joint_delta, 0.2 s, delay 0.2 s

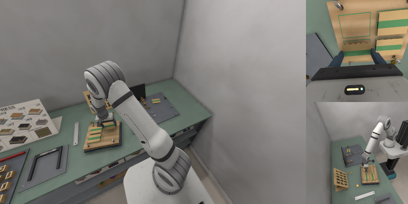R joints -28 41 105 0 35 41, 526 246 951, -1 -1 -100, 23 97 -1, 83. Torso joints 611. Base. Camera -2 116 1644, 64 -29 -71, -42 -91 0

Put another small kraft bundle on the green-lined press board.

R500525497500478501515 B500500500
